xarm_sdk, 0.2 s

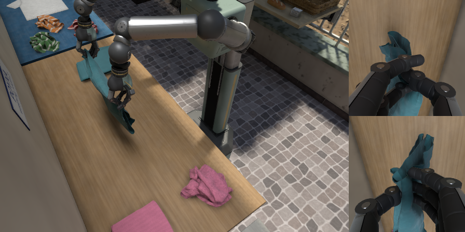R 660 -190 1171, 20 0 -98, -98 1 -20, 1, tips 0 -7 143, 23 11 146, 0 12 146, -23 11 147. L 672 195 1170, 20 1 -98, 98 0 20, 0, tips 0 0 140, 23 14 139, 0 -15 148, -23 11 140. Base. Camera 856 879 1898, -35 -53 -77, -83 56 -1
right.set_servo_cartesian([659.7, -189.9, 1171.2, -168.5, 0.3, -90.3])
right.set_gripper_position(5)
right.move_thumb(0.0, -6.6, 142.6)
right.move_index(23.0, 11.2, 146.2)
right.move_middle(0.0, 11.9, 145.9)
right.move_ring(-23.0, 11.2, 146.5)
left.set_servo_cartesian([672.3, 194.6, 1169.9, 168.2, -0.5, 89.9])
left.set_gripper_position(0)
left.move_thumb(0.0, 0.1, 139.7)
left.move_index(23.0, 14.3, 138.8)
left.move_middle(0.0, -15.0, 147.9)
left.move_ring(-23.0, 11.1, 140.4)
base.move(0.0, 0.0, 0.0)

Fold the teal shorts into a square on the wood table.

right.set_servo_cartesian([686.0, -190.1, 1167.4, -164.3, 0.4, -90.3])
right.set_gripper_position(0)
right.move_thumb(0.0, 4.3, 137.5)
right.move_index(23.0, 11.5, 146.3)
right.move_middle(0.0, -2.6, 139.7)
right.move_ring(-23.0, 10.9, 146.5)
left.set_servo_cartesian([697.9, 194.8, 1167.1, 163.6, -0.4, 90.0])
left.move_thumb(0.0, -17.6, 126.4)
left.move_index(23.0, 14.0, 138.7)
left.move_middle(0.0, 8.5, 137.5)
left.move_ring(-23.0, 13.6, 137.9)
base.move(0.1, 0.0, 0.0)
